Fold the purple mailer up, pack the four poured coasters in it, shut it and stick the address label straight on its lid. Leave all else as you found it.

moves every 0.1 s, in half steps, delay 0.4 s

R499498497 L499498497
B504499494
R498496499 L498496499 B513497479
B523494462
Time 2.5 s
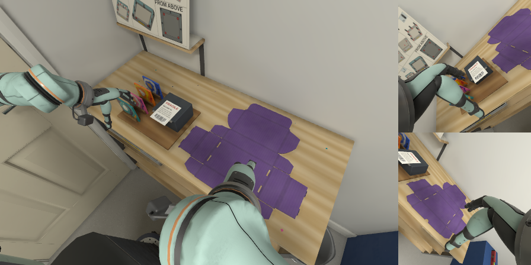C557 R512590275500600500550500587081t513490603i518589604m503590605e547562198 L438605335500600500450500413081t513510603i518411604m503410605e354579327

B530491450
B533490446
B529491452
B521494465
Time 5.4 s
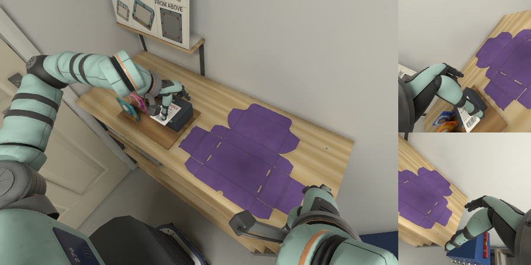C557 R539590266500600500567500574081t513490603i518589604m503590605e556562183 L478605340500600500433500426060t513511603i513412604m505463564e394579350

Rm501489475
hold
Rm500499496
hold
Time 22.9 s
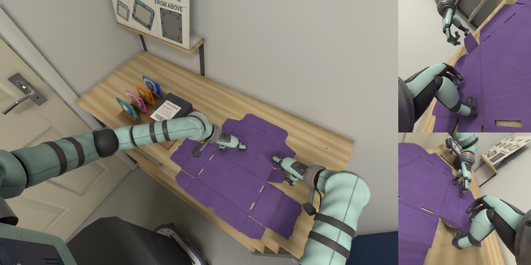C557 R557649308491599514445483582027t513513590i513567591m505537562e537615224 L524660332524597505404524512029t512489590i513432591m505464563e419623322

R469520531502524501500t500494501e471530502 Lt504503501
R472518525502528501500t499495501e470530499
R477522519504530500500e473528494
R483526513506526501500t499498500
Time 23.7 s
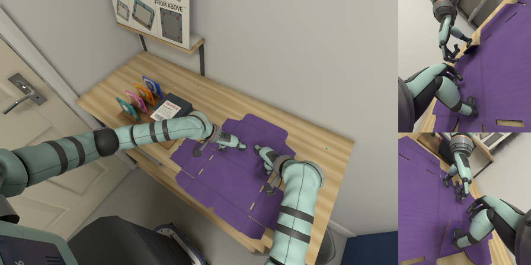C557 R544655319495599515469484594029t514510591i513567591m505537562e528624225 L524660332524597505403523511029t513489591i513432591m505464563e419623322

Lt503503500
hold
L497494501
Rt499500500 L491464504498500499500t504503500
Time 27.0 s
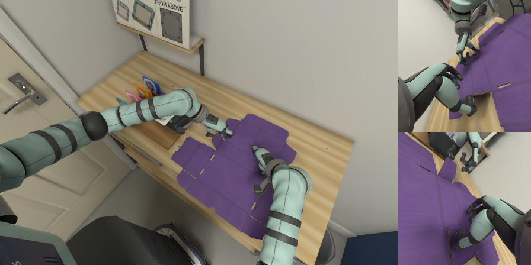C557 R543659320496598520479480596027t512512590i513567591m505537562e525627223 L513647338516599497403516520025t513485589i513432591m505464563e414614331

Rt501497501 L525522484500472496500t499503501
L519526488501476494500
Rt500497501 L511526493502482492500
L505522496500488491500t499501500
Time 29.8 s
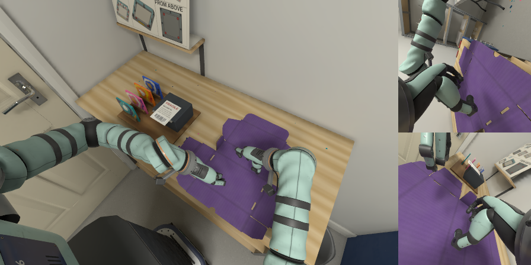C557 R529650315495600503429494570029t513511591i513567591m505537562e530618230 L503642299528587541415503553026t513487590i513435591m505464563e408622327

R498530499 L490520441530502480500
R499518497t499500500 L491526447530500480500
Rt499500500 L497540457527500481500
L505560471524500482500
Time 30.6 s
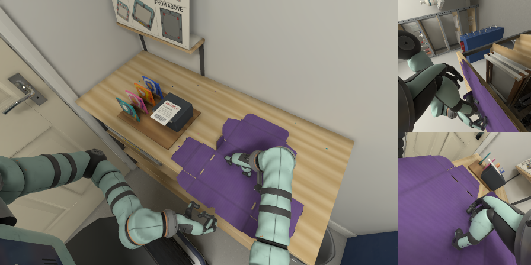C557 R526662314499600497422501562028t513511590i513568591m505537562e526618235 L499652277548552571417500556026t513487590i513435591m505464563e406637310

L522492531e517482523
Ri499500501 L511472520
Rt499499500i499500502 L506460513
Rt499499500 L508456514
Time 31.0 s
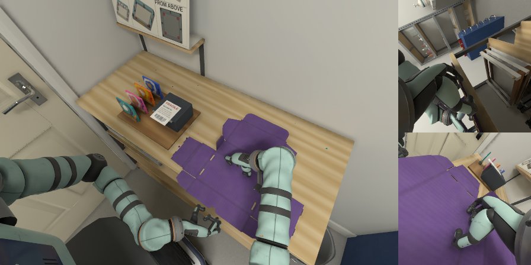C557 R526662314499600497422501562028t513511590i513568591m505537562e526618235 L503665280552540575418500557026t513487590i513435591m505464563e406639307

L510458519
L515462527
L521466532503498499500t497500500
R499520497499498502500 L523472536505498499500i499499500
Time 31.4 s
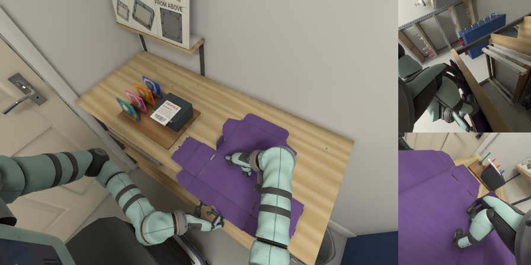C557 R526661315499600498422501562028t513511590i513567591m505537562e526618235 L505659282552540575418501557026t515487590i514435591m505464562e409636311

Ri500501502 L525478542506500497500t497500500i498499501m499500500
L525484542507500495500e514478524
L525490542507498495500e513478521
L526492540507498495500i499499501
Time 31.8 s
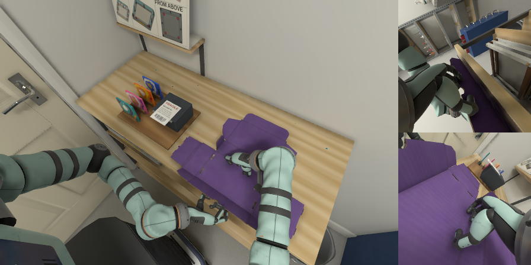C557 R526661315498600498422500563028t513511590i513567591m505537562e526618235 L508651286552539576418500557026t514487590i514435591m506463562e410634313

Ri500502502 L526496540507500495500
Ri499502502 L526496540505500496500
Rt500499501 L526498540t501500500
L524502539m501500500
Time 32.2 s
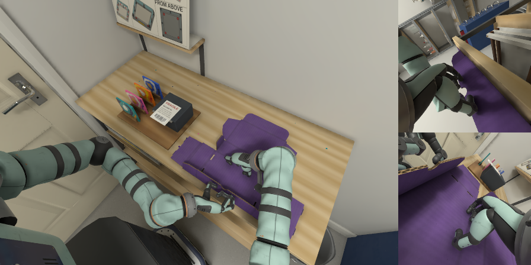C557 R526662315498600498422500562028t513511590i513567591m505537562e526618235 L513649294553533578417500556026t513487590i513434591m505464562e413630318

L519510531
Ri499503502 L513516521
L508520514502500501500i500501499
Rt499499500 L503522506i500502499
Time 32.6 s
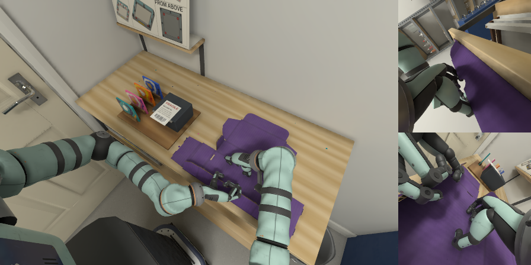C557 R526661315498600498421500562028t513511590i513567591m505537562e526618235 L519648302554529579418500557026t512487590i513433592m505464562e415626320

L499520502
L498512499
L498510499
Ri499504502 Li500501500
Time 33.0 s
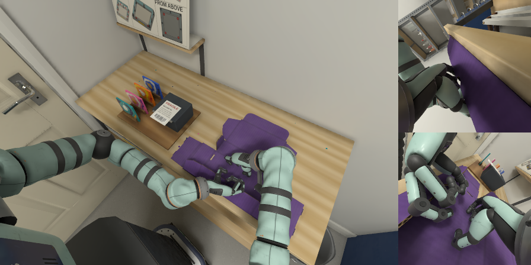C557 R526661315498600498421500562028t513511591i513567591m505537562e526618235 L522652306554529579417501556026t513487590i513433592m506463562e416625321

hold
L497510498
Lt501500500
Ri499505502
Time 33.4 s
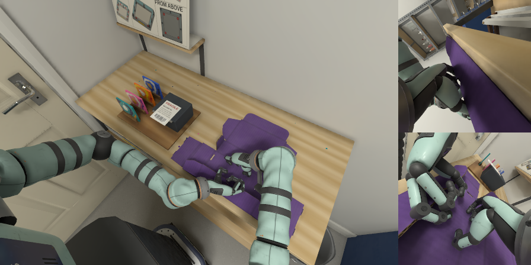C557 R525661315498600498421500562028t513511590i513567591m505537562e526618235 L522653307554530579417502556026t512487590i513434591m506463562e416626320

Lt502500500
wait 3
Li500501501
Rt500500501i499506502 L497512498
Lt502501501
Li500502500
hold
Rt499499501
L497512498
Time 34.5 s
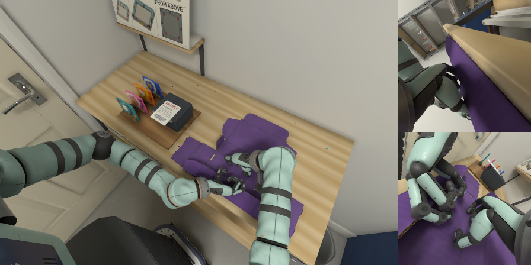C557 R526661315498600498421500562028t513511590i513567591m505537562e526618235 L522653307554530578417502556026t513487590i513434592m506463562e416626320

Li500501499
Lt503500499
hold
Rt498498501
hold
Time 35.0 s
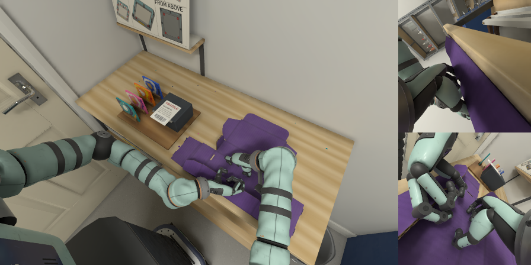C557 R526661314498600498421500562028t513512591i513568591m505537562e526618235 L522653307554530578417502556026t513488591i513435592m506463562e416626320

Rt498498500 Lt502500500
L495502497499500506500t501502500i500498500e503494506
L491480492488498514500e506480517
Rt499498500 L482460483480496519500i500498500
L469452473476490518500t499501500
L462460474475484516500
L462472483475480511500
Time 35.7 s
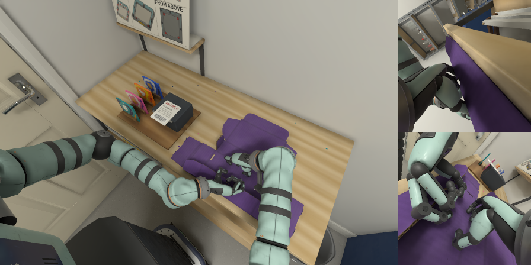C557 R526661314498600498422500562029t513511590i513568591m505537562e526618235 L522653306554533578417502556026t514487590i513434591m506463562e416625321

L464480491473476507500t499500500
L464484498474474506500
L464488503475476504500
L464490503475476504500
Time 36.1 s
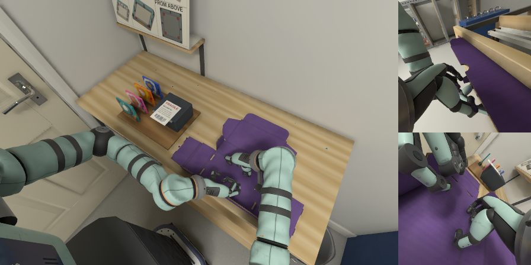C557 R526661314498600498421500562029t513511590i513568591m505537562e526618235 L515645301543553573413501550029t514489590i513433591m506463562e416624322

L465492505472478505500e486522480
L467494509471480502500e481518485
Rt500498501 L468496512469480501500e478518483
L467498513469482501500
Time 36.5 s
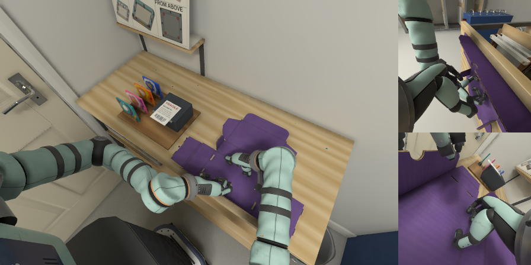C557 R526661314498600498421500562029t513511590i513568591m505537562e526618235 L506642300527569567406506533029t513489590i513433591m506463562e413630317

R499518497i499506502 L469500514469484501500
L470502517469484498500
L471504518467484497500
Rt499498500 L471504518467484497500
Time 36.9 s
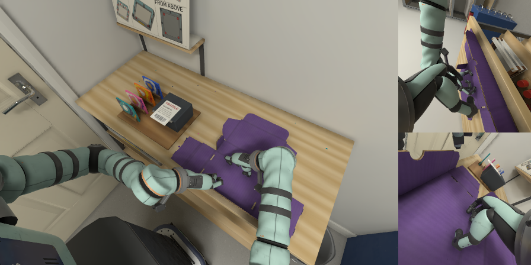C557 R526661315498600498421500562029t513511590i513568591m505537562e526618235 L498641301516584552402509515029t513489590i513433591m506463562e409635313

L471506518468484500500
L471510518468484500500
L475520516471484498500
L481540512476486498500
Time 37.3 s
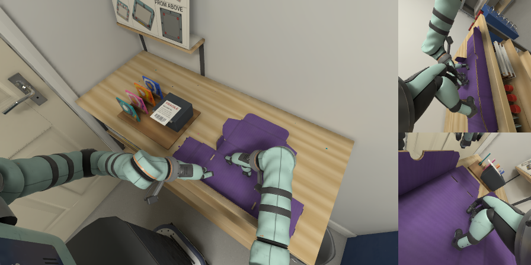C557 R525661315498600498421500562029t513511591i513568591m505537562e526618235 L491642304512594532401512500029t513489590i513433591m506463562e402637311

L491556508484488500500
L502566504493490501500
Rt500498501 L510554506498500499500
L514524520500518500500
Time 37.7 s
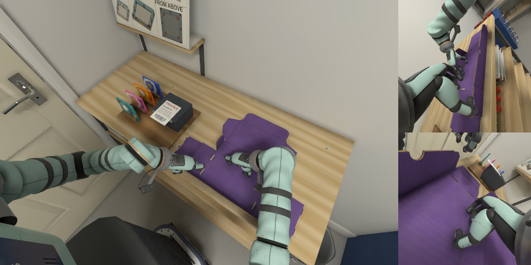C557 R525661315498600498421500562029t513511590i513568591m505537562e526618235 L485645307510599509402512485029t513489590i513433591m506463562e394639309

L518506529502532501500m499500504
L520504530500536500500m499500506
Rt501499500 L519502523498538499500m499500507
L519500515500538500500m500500508
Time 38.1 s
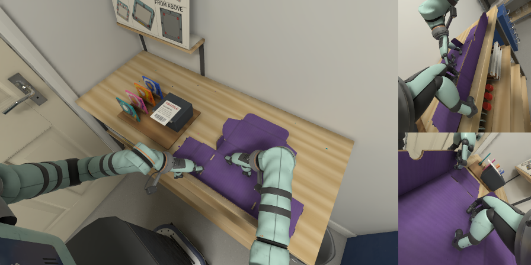C557 R525661314498600498421500562029t512511590i513568591m505537562e526618235 L485657308511599502403511479029t513489590i513433591m506464558e388641305

Ri499504502 L522500510500538500500m500500506
Rt501499500 L525496505500538500500m500500501
L527494501500536500500m500500499
L529494498498536499500m500500498
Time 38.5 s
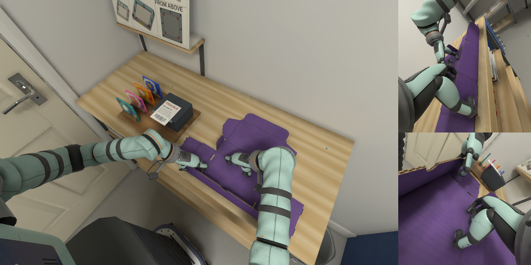C557 R525661314498600498421500562029t512511591i513569591m505537562e526618235 L489657313511599500401511505029t513489590i513433591m505464558e391634315

L531496490498536499500e546488508
Rt501499500 L534496485500532500500t499499500
L535496479500526500500
Ri498503502 L534498473500520500500
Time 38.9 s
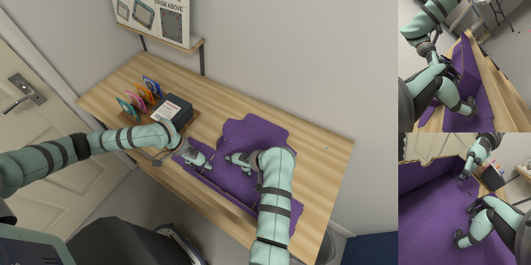C557 R525661314498600498421500562029t512511590i513568591m505537562e526618235 L493657314510599497406510532029t513489591i513433591m505464564e397629322

L528500467500514500500
L521500464500508500500
Rt502499501 L514502464500506500500
L506502465500504500500
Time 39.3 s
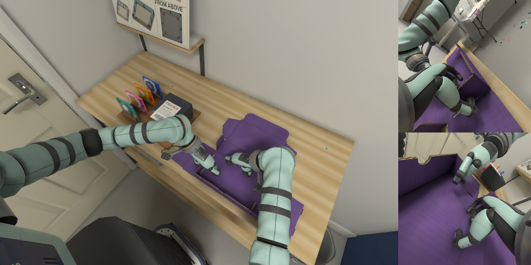C557 R525661315498600498421500562029t513511590i513569591m505537562e526618235 L501657310509599494417511554029t513489591i513433591m505464562e407626324

Ri499502502 L501502473
Ri499501502 L501500487
L500500496
Rt501500500
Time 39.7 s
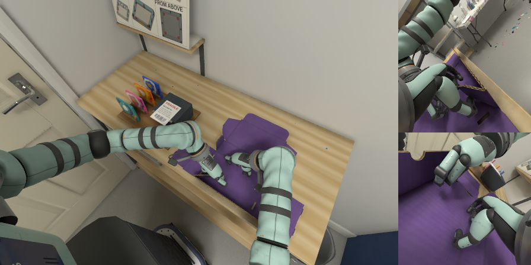C557 R525661315498600498421500562030t513511590i513569591m505537562e526618235 L506657302509599494422511561028t512489591i513433591m505464562e413626322

Ri499500502 L500498509500498500500
L498496531502494504500
L492496546505490507500t501501499
L482498547505488507500
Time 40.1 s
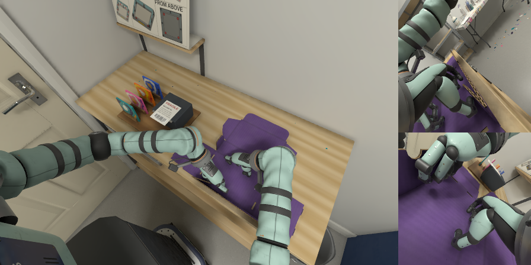C557 R525661315498600498421500562030t513511591i513569591m505537562e526618235 L506658299509599494422511562028t512489591i513433591m505464562e414627321

Ri499499502 L473500542505490507500t501501500
Rt500500499 L463500536505490507500
Rt500500499 L463484520505492507500e470494513
Rt499500500i499498501 L473450499
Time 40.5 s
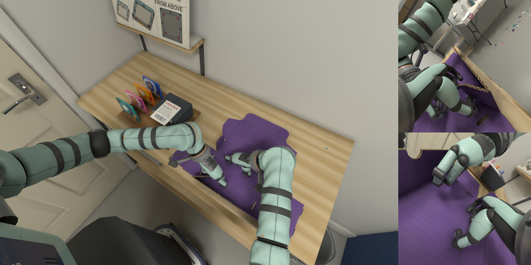C557 R525661315498600498421500562030t513511591i513569592m505537562e526618235 L505657304506600496419507558028t513488591i513433591m505464562e413625323

Rt500502500i500498500 L478432478
Rt500505500i500496500m500500498 L471442465
Ri501495499m500500497 L461464455
L452490443
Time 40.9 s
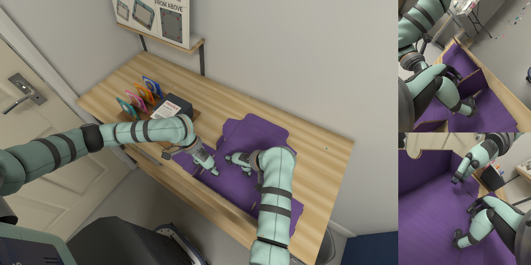C557 R525661315498600498421499562030t513511590i513569592m505537562e526618235 L497656312501600500415501552029t513489591i513433591m505464562e407623326

Rt500503500i500498500m500500497 L456514447
Rt500501500m500500497 L475534474e475530479
L499538506
Rt500499500i500501501m500500499 L518522533
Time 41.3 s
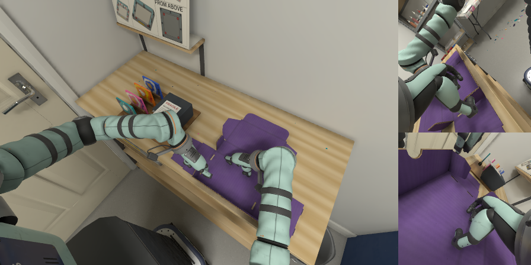C557 R526662314498600498421500562027t513512590i513567591m505537561e526618235 L491644305501600501415500552029t513489591i513433591m505464562e403619330

Rm500500501 L520506541
Rm500500502 L508500530
Ri500502501 L483498522501498498500
Rm500500502 L446494527505492491500
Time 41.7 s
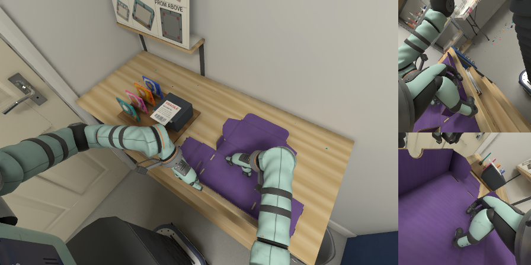C557 R526662314499600497421501562025t513513590i513565590m505537557e526618235 L486651300500600500415500552029t513489591i513433591m505464562e398624327

Ri499502501 L430492545509486484500
L447494576514482480500e412504484
Rm500500501 L472500590515480481500e438508479
L491506576513484485500
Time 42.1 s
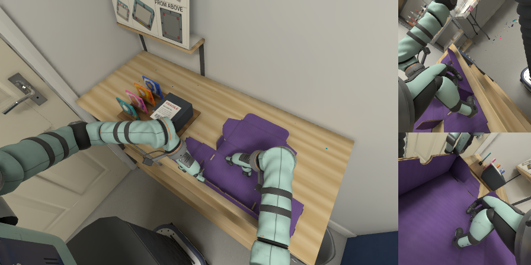C557 R526662314499600497421500562025t513513590i514565590m505537559e526618235 L485651306502600501414501551029t513489591i513432591m505463562e391623328

Rm500500501 L505508560510486487500
L508508555510488487500
L505508544509490492500
L501502523
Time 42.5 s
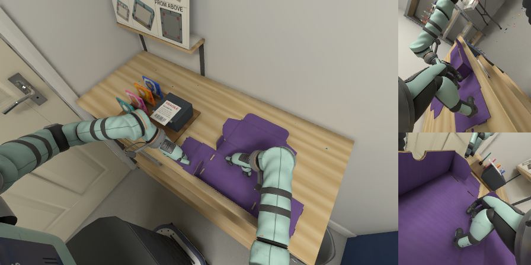C557 R526662314499600497421501562026t513512590i513565590m505537560e526618235 L475650320514598511409508541029t513489591i513432591m505464562e378623325

hold
hold
hold
hold
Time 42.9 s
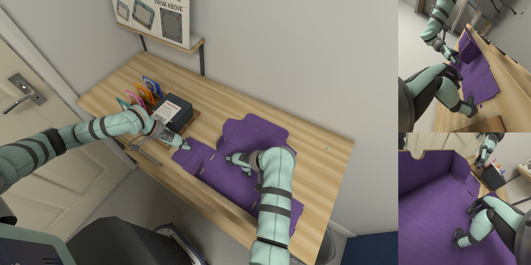C557 R526662314499600497421501562026t513512590i513565590m505537561e526618235 L476652333521596519407514533029t513489591i513432591m505464562e376625323

hold
L502500501
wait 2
L501522503
L500544504
L498542503
L499528502
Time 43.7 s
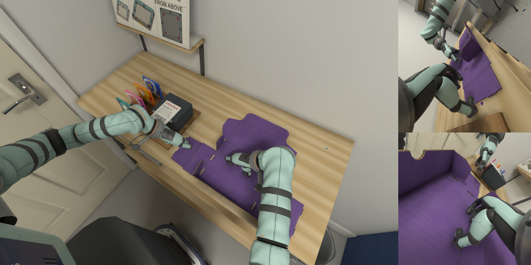C557 R526662314499600497421501562026t513512590i513565590m505537561e526618235 L476652333521596520407514533029t513489591i513432591m505464562e376625323

L506514497
L510502494
L510500494
L507498495
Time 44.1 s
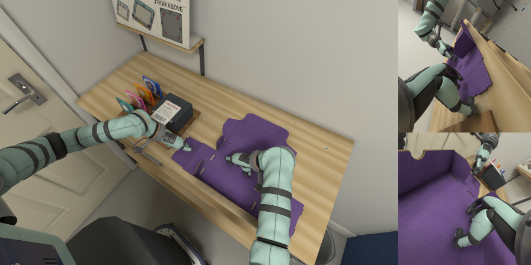C557 R526662314499600497421501562026t513512590i513565590m505537561e526618235 L476659334521596520407514533029t513489591i513432591m505464562e375628320

L506494497t500499500
L506490497499500497500e503506495
L504482498496500491500t500497499
L504476498495500485500
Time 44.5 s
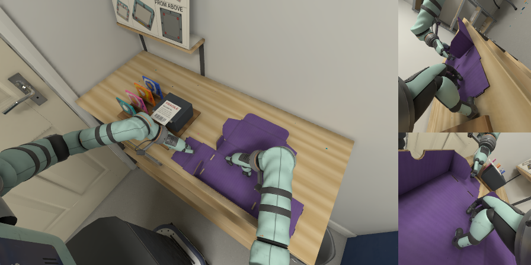C557 R526662314499600497421501562026t513512590i513565590m505537561e526618235 L477661333521596520407513533030t513490591i513432591m505464562e377629320

L507472495494500483500
L512470491494500483500t500496498
L518468489493500480500t500495498
L521470487491500479500
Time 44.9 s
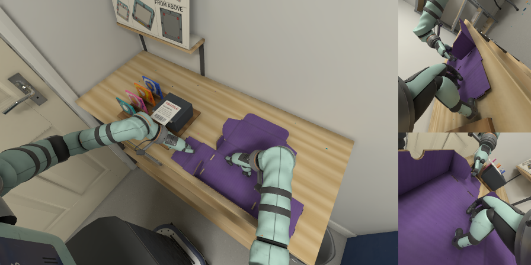C557 R526662314499600497421501562026t513512590i513565590m505537561e526618235 L478659333524595519407517533031t513491592i513432591m505464562e376629319

L525474484492498477500t501494498
L525476484492498477500
L528484484491500479500
L528490484492500482500
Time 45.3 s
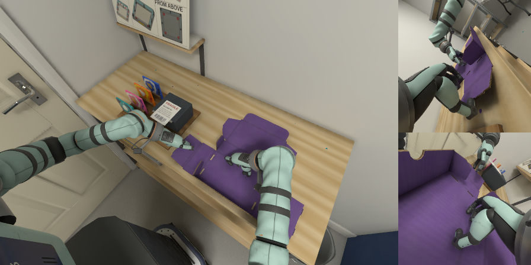C557 R526662315499600497421501562027t513512590i513565590m505537561e526618235 L479653332536592515410530532031t512491591i513432591m505464562e374630318

L517502491495498485500t502500500
L503516499497498489500t501501500
L492524507498500492500t501502500
L487524511499500495500e488510481
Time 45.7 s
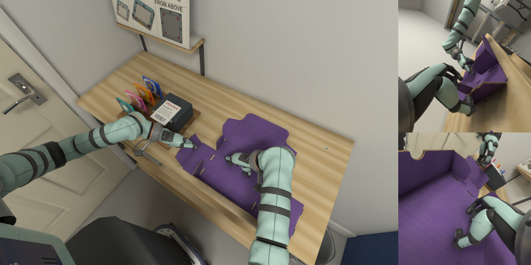C557 R526662314499600497421501562027t513512590i513565590m505537561e526618235 L484647328550586510416546530026t512486589i513432591m505464562e374632314

L492522507499498495500t501502500
L501518498t500502500
L517506491498498496500t500502500
L530494480498498496500t500502500
